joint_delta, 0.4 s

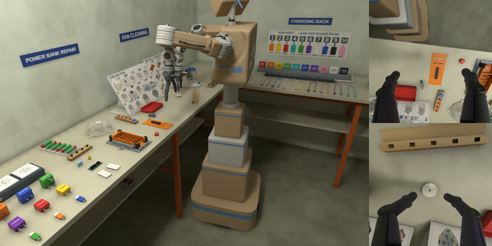R joints 92 12 -122 76 -60 9 59, 434 -180 923, -1 0 -100, -13 99 0, 56, tips 0 -37 146, 0 36 147. L joints 114 43 -115 128 -72 8 82, 315 278 1049, 1 0 -100, 0 100 0, 126, tips 0 75 146, 0 -74 147. Torso joints 615. Base. Camera -251 1601 1587, 31 -84 -46, -94 -33 -4

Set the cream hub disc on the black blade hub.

R452473479415530507461500t500500500i500500500 B500500500
